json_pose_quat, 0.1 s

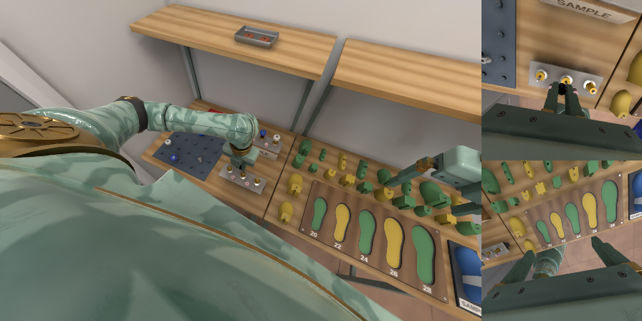R 405 -243 292, 0 0 -100, 0 -100 0, 110. L 340 191 101, 1 1 -100, 11 -99 0, 14. Base. Head 32 59. Camera 94 36 630, 43 27 -86, 54 -84 0
{"right": {"position": [0.405, -0.243, 0.292], "rotation": [0.000, 1.000, 0.000, -0.001], "gripper": 0.110}, "left": {"position": [0.340, 0.191, 0.101], "rotation": [0.002, -0.999, -0.053, -0.003], "gripper": 0.014}, "base": [0.000, 0.000, 0.000], "head": [0.566, 1.034]}

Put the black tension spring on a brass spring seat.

{"right": {"position": [0.405, -0.242, 0.292]}, "left": {"position": [0.337, 0.179, 0.097], "rotation": [0.002, -0.999, -0.053, -0.002], "gripper": 0.009}}
